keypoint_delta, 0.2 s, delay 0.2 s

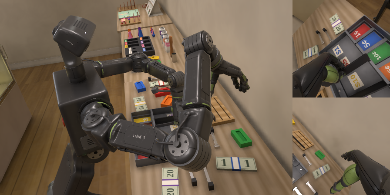R 204 465 725, 0 100 0, 93 0 37, 96, tips 15 -12 123, 21 106 124, 4 106 125, -13 107 122, -28 104 102. L 52 757 959, -6 90 43, -11 -43 89, 0, tips 15 -40 124, 24 -53 125, 7 -53 125, -10 -43 56, -22 -42 51. Base. Camera 847, -7 53 84, 99 12 0

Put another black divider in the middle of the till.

R500500500500500500500500500 L500505505501503496500502495t507458474i494521488m497522486r500500500l501501501 B500500500
